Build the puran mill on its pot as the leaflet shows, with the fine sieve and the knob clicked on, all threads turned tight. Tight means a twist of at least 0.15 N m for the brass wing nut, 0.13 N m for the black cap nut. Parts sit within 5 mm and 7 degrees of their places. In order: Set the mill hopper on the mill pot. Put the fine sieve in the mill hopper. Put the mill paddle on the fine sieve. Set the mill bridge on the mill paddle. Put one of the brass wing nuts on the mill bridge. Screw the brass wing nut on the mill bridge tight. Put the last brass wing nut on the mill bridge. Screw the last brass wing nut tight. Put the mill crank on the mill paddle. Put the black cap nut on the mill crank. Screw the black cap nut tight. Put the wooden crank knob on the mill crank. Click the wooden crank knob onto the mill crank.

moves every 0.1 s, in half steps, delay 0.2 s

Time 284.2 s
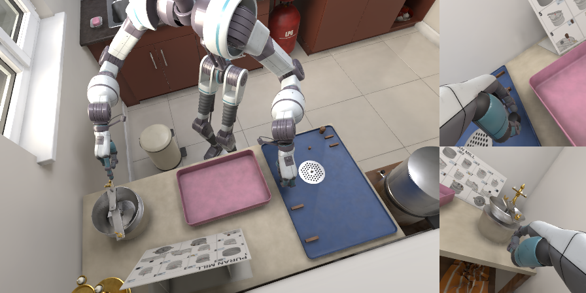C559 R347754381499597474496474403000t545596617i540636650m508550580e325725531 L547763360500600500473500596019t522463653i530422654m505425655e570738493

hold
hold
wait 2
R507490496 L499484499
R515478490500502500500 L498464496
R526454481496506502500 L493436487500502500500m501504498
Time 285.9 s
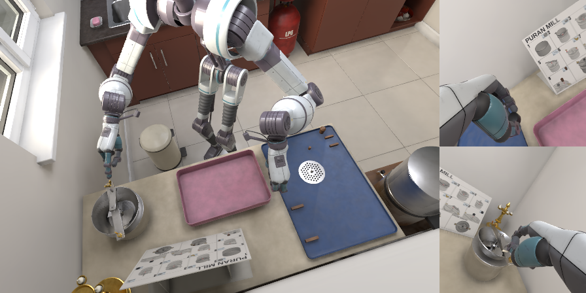C559 R369726366490592461477460411000t545596617i540636650m508550580e343740505 L527724337501600501479499598019t522463653i530422654m506425654e580730435

R501538482e514510502 L408462434499504501500
R495534487e509508505 L405470437500506500500
R497530489 L402472440
R497524489 L400476443499506501500
R497520492 L395478447500506503500
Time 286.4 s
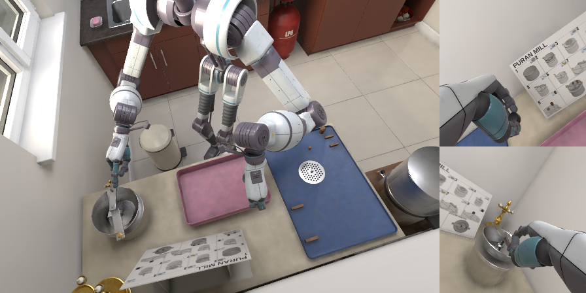C559 R371737360488591460474458413000t545596617i540636650m508550580e348743505 L502714318501600502484499599019t522463653i530422655m506425654e572722404

L391482452500506503500
L389482457499506501500
L387484464499506501500
R500500500 L385486470499506501500e409494438
L382490476499506501500
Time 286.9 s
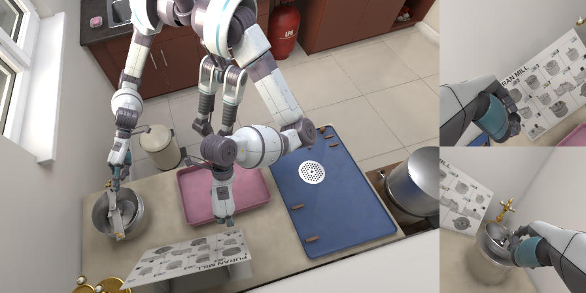C559 R371740359488591460474458413000t545596617i540636650m508550580e349744505 L478709307501600502488498599019t522463653i530422655m506425654e552718382

L382490482499506501500
L382492487
L382492493499504501500
L383496499499506501500
L383496504499506501500
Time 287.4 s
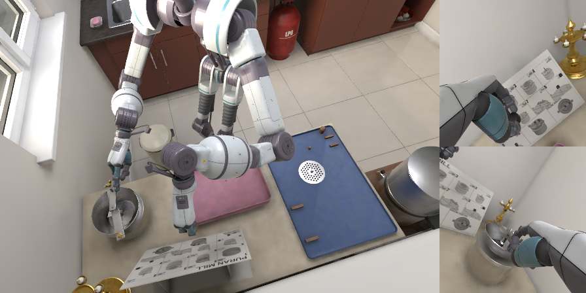C559 R371740358488591460474458413000t545596617i540636650m508550580e349744505 L449707301501600502491498600019t522463653i530422655m506425654e527717370

L383500510500506500500e408494481
L383500515500506500500e409492485
L384504520e411494492
L385504525499504501500
L386508530499506501500
